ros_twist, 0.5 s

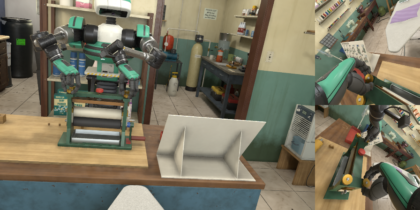R 609 -129 277, 1 -1 -100, 33 94 -1, 24, tips 15 27 124, 24 65 126, 6 65 125, -10 40 66, -21 39 60. L 607 122 278, 1 -1 -100, -63 -78 0, 25, tips 15 -26 124, 24 -67 125, 6 -66 125, -10 -40 66, -21 -39 60. Base. Camera 1789 88 630, -94 14 -31, 11 99 12

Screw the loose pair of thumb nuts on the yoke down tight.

right_twist: {linear: {x: 0.001, y: 0.000, z: 0.000}, angular: {x: 0.01, y: -0.01, z: -1.11}}
right_gripper: {position: 0.005}
right_thumb: {thumb_x: 0.005, thumb_y: 0.037, thumb_z: -0.010}
right_index: {index_x: -0.002, index_y: -0.019, index_z: -0.006}
right_middle: {middle_x: -0.002, middle_y: -0.018, middle_z: -0.007}
right_ring: {ring_x: -0.001, ring_y: 0.000, ring_z: -0.009}
right_little: {little_x: 0.001, little_y: -0.001, little_z: -0.005}
left_twist: {linear: {x: 0.000, y: 0.000, z: 0.000}, angular: {x: 0.00, y: 0.00, z: -1.11}}
left_gripper: {position: 0.005}
left_thumb: {thumb_x: 0.002, thumb_y: -0.035, thumb_z: -0.011}
left_index: {index_x: -0.003, index_y: 0.018, index_z: -0.004}
left_middle: {middle_x: -0.002, middle_y: 0.020, middle_z: -0.008}
left_ring: {ring_x: 0.000, ring_y: 0.000, ring_z: -0.009}
left_little: {little_x: 0.001, little_y: 0.000, little_z: -0.008}
cmd_vel: {linear: {x: 0.000, y: 0.000}, angular: {z: 0.000}}
